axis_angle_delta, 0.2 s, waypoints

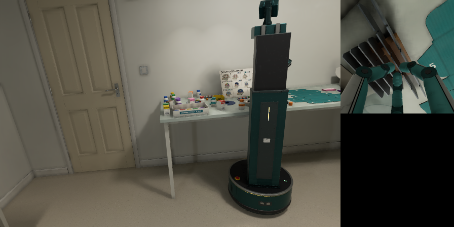R 594 -271 938, 0 0 -100, -79 -62 0, 12, tips 0 -14 152, 12 7 153, -12 7 152. Base. Camera -1630 377 1396, 92 22 -31, 20 -98 -9

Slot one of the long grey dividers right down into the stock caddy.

position: -0.1 -0.2 -0.3; rotation: 0.07 0.09 -0.99 0.2; gripper: 1.2; thumb: 0.0 0.0 0.0; index: 0.0 0.0 0.0; middle: -0.1 0.0 0.0
